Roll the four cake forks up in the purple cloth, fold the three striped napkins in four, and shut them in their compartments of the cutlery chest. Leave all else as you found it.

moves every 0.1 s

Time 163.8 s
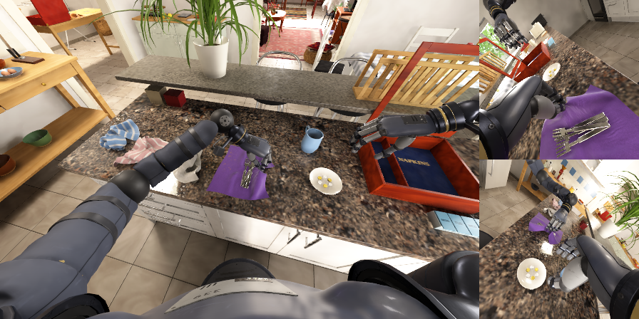C552 R593589327481598505406480527055t515511624i521582625m504582625r487582622l472584609e638550244 L521622337518598495405519527000t514458625i521448626m503451627r487453621l472451609e429594302 E494552

L508507497502500508500
L508507498502500506500
L508507498502500505500e508493505
L507507498502500506500
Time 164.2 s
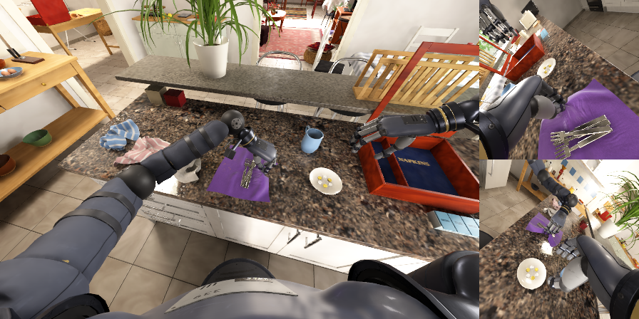C552 R593589327481598505406480527055t515511624i521582625m504582625r487582622l472584609e638550244 L524625336508600498404508527000t514458624i521448626m503450627r487453621l472451609e433592305 E494552

L507507498502500506500
L507508498501500505500
L507508498
L507507497500500501500
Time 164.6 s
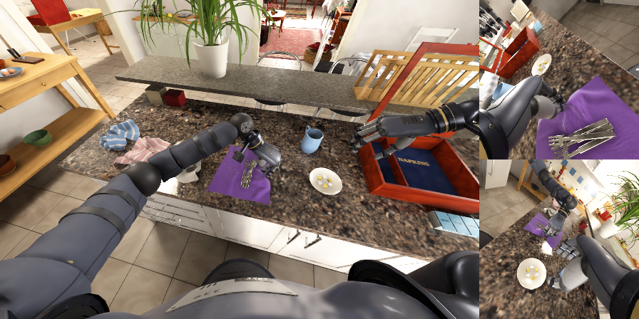C552 R593590327481598505406480527055t515511624i521582625m504582625r487582622l472584609e638550244 L527629336501600500404501527000t514458624i521448626m503450627r487453621l472451609e437591306 E494552

L507507497
L507507498
L506506498
L504504499
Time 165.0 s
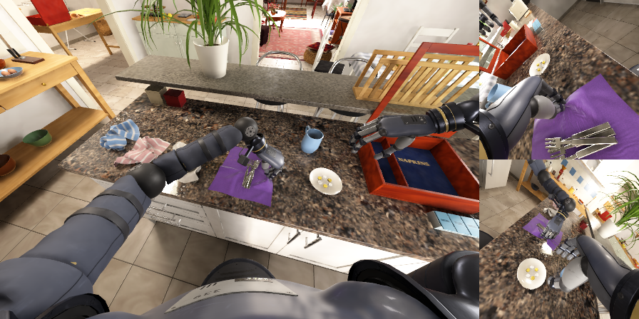C552 R593590327481598505406480527055t515511624i521582625m504582625r487582622l472584609e638550244 L530632335500600500404500527000t514458624i521448626m503450627r487453621l472451609e440592305 E494552

hold
L500500500
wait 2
L501501500
L501502499
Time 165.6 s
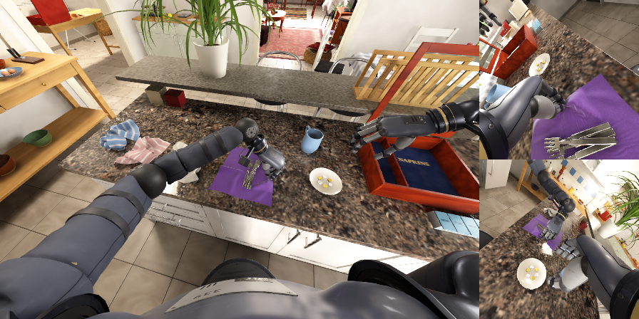C552 R593590327481598505406480527055t515511624i521582625m504582625r487582622l472584609e638550244 L530633335500600500404500527000t514458624i521448626m503450627r487453621l472451609e440592305 E494552

L502502499501500500500
L501502500
hold
hold
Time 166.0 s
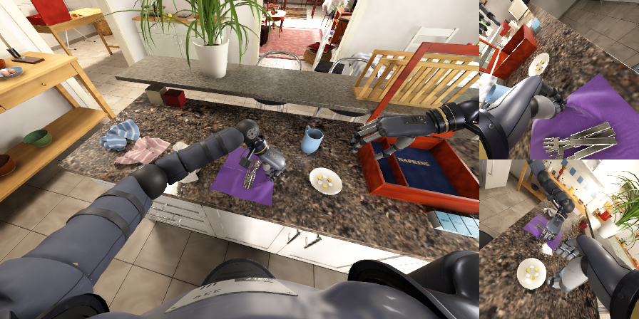C552 R593590327481598505406480527055t515511624i521582625m504582625r487582622l472584609e638550244 L531633334500600501404500527000t514458624i521448626m503450627r487453621l472451609e441592305 E494552

L500500499
hold
L500500500t505472486
L501500500t503482491i499511495m501503496r500495501l499495501
L502500500t502502498i500495500m500489500r499485501l499490501
L502500499t501516500i500484499m501485499r500481501l500480501
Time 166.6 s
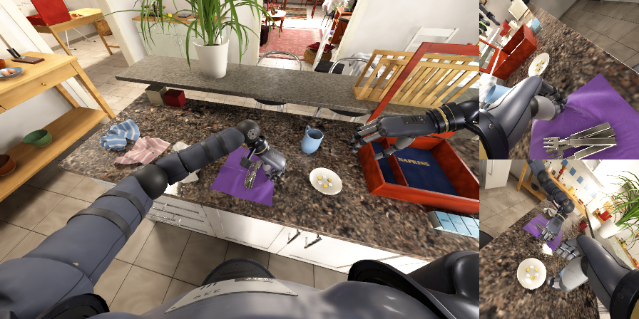C552 R593590327481598505406480527055t515511624i521582625m504582625r487582622l472584609e638550244 L531633334500600501404500527000t514458623i521446626m504445626r487444622l471444610e441592305 E494552

L502500499t501520501m501485499r501486500l501482500
L503500499i500485499m500488499r501491499
Lt500508501i500494500r500495499l501495499
L502499499t500501500m500497500
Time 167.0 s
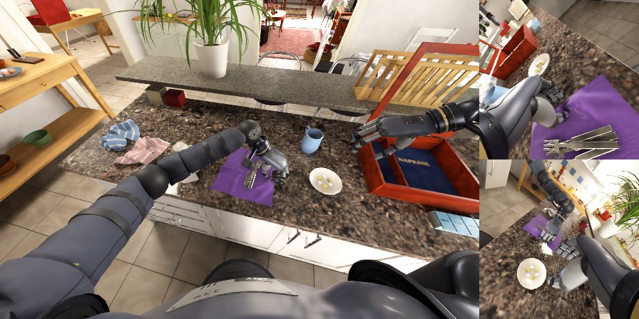C552 R593590327481598505406480527055t515511624i521582625m504582625r487582622l472584609e638550244 L532634334500600501404500527031t515477625i521430625m504431625r488432621l472429609e442592305 E494552

L502499499
L502500499i500501500r500499500
L502500500
L502500499
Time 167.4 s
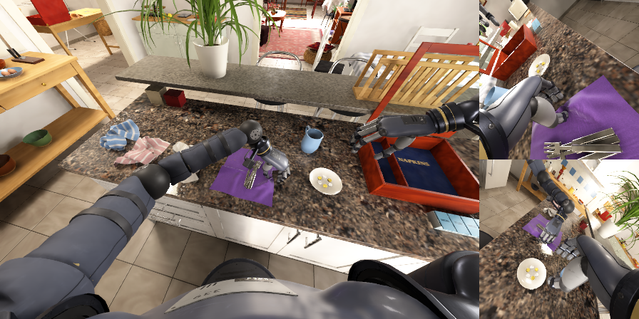C552 R593590327481598505406480527055t515511624i521582625m504582625r487582622l472584609e638550244 L534633334500600501404500527030t515476624i521431625m504430625r487430622l473429609e442592305 E494552

L502500499
hold
hold
hold
L499494502
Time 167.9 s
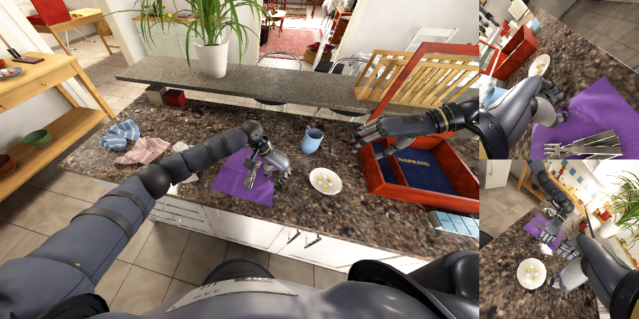C552 R593590327481598505406480527055t515511624i521582625m504582625r487582622l472584609e638550244 L534633334500600501404500527030t515476624i521431625m504430625r487430622l473429609e443592305 E494552

L499487504
L498480508
L498477513e502481510
L498479518499501500500e502471513
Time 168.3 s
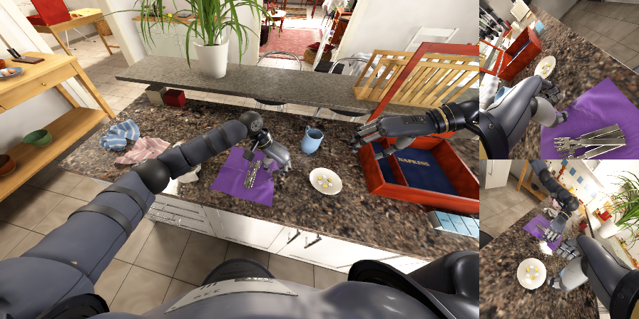C552 R593590327481598505406480527055t515511624i521582625m504582625r487582622l472584609e638550244 L533626337500600501404500527030t515476624i521431625m504430625r487430622l473429609e443587308 E494552

L498483523e504468513
L499485526500500500500e508469511
L499487526e510470509
L499487526e512470507
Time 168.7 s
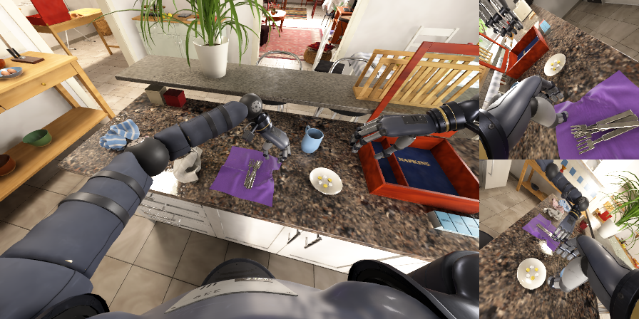C552 R593589327481598505406480527055t515511624i521582625m504582625r487582622l472584609e638550244 L533619348500600500404500528030t515476624i521431625m504430625r487430622l473429609e446574312 E494552

L499487525e515474505
L499490521e515479503
L499493515e511485501
L499496508
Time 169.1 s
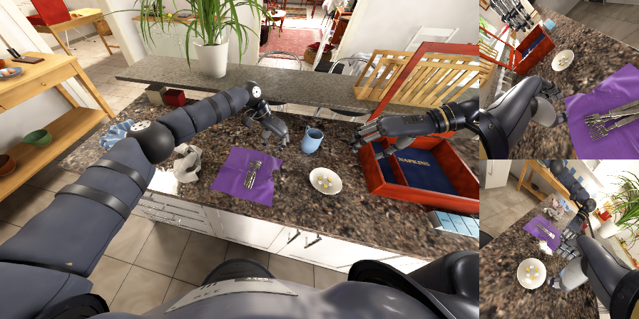C552 R593589327481598505406480527055t515511624i521582625m504582625r487582622l472584609e638550244 L533615357500600500404500528030t515476624i521431625m504430625r487430622l473429609e452564314 E494552

hold
hold
R497500501t500505500i500496500m500496500r500496500l500496500 L498500493t500503500i500497500m500497500r500497500l500497500
R495500503500501499500t500506500i500495500m500495500r500495500l500495500 L496500485
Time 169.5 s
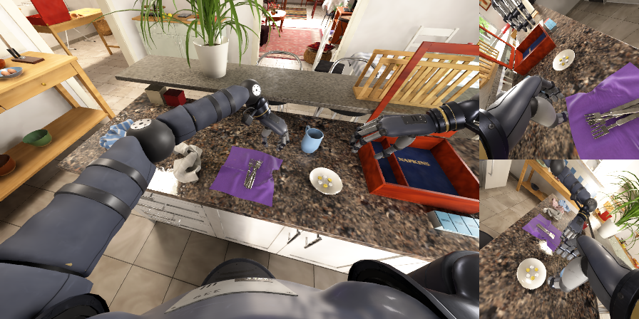C552 R593589328481598505406480527054t515512624i521581625m504581625r487582622l472583609e638550244 L532614356500600500404500528031t515476624i521430625m504430625r487430622l473428609e451564314 E494552

R491501504t500506500i500495500m500495500r500495500 L493500477l500497500
R489501505499501499500t500504500i500495500m500495500r500495500l500495500 L491500471
R488501505499502498500t500504500i500495500m500495500r500495500l500495500 L490500468e468498499
R489501506500502498500 L491500468500499499500
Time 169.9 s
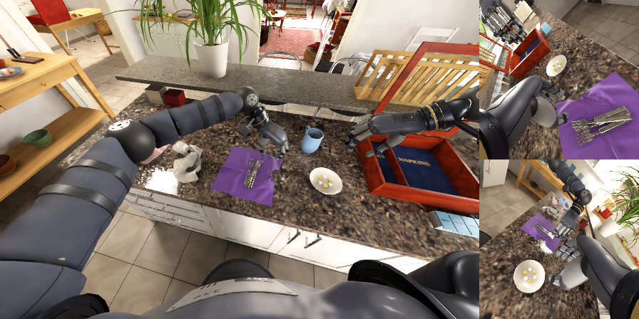C552 R589590330483598505406482529041t515518624i521574625m504574625r487575622l472576609e638551247 L529614345500600500404500528036t515478624i521428625m504427625r487427622l473425609e439564314 E494552

R489501506500502498500t500501500i500499500m500499500 L492500468
R489501506t500505500i500497500m500499500 L492501468
R489501505500501499500t500501500i500499500 L492503468
R489501505500502498500t501506499i500496499m500498499 L494505468
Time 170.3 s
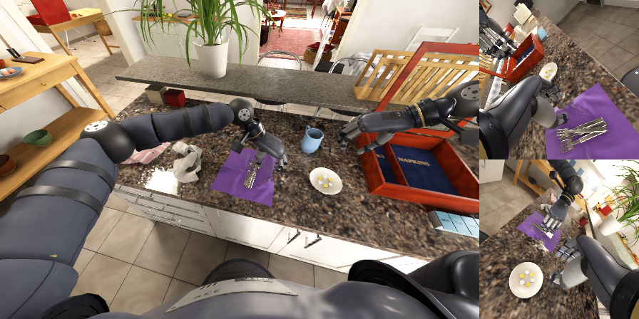C552 R584590332485599505406484531035t515522624i521571625m504572625r487573622l472575609e638551250 L525615331501600501404501527036t515478624i521428625m504427625r487427622l473425609e428565313 E494552

R488501506499502498500t500499500i500501500m500500501 L495508468e487501497
R489501506499501498500m500501500 L496510469e488500497
R489501506500501499500 L497511470e490503497
R489501506500502499500 L498514472e492506497
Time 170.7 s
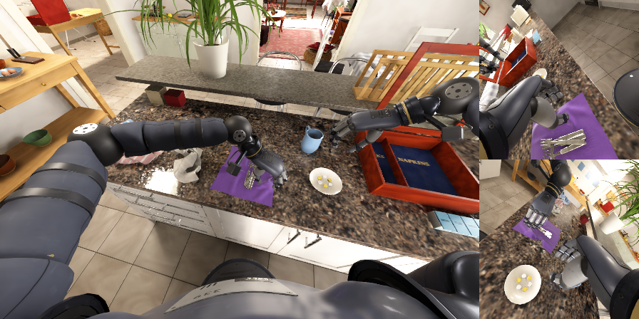C552 R580591335488599504407487533035t515522624i521572625m504573625r487573622l472575609e637552255 L524619317501600501404501527036t515478624i521428625m504427625r487427622l473425609e423565312 E494552

R489501505500502498500 L498521480e495509497
R489501505500502498500 L499526489e498513497
R491501505 L499525495e501512498
R494501504499501499500m500499500 L500519499
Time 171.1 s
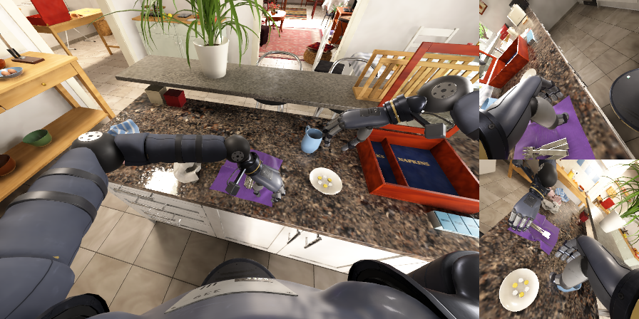C552 R575592337490599504407489536036t515521624i521572625m504573625r487573622l472575609e637553258 L523629311501600500404501527036t515478624i521428625m504427625r487427622l473425609e422570310 E494552

R497500502 L500509501
R499500500500500500500
L500500499
hold
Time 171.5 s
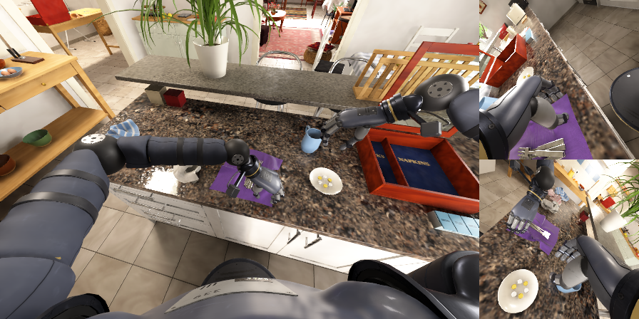C552 R575592338491600504407490536036t515521624i521572625m504572625r487573622l472575609e636553259 L523631311501600500404501527036t515478624i521428625m504427625r487427622l473425609e422571310 E494552

hold
hold
R495503503
R488506506500501499500
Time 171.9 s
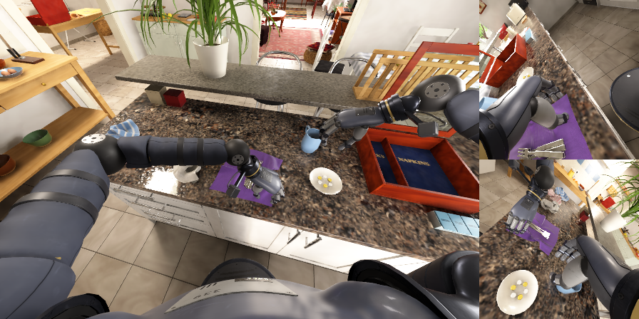C552 R573593339491600504407490537036t515521624i521572625m504572625r487573622l472575609e636553260 L523631311501600500404501527036t515478624i521428625m504427625r487427622l473425609e422571310 E494552

R480509509499501498500
R475512512499501498500
R473513513499501498500
R474513513500501498500
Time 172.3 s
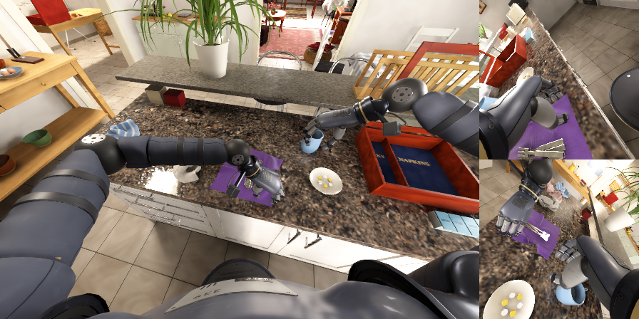C552 R563598344494600502408494538036t515521624i521572625m504572625r487573622l472575609e634556269 L523631311501600500404501527036t515478624i521428625m504427625r487427622l473425609e423571310 E494552

R474512513500501498500
R474512513500501498500
R474513513499502498500
R474514513499502498500e487504524
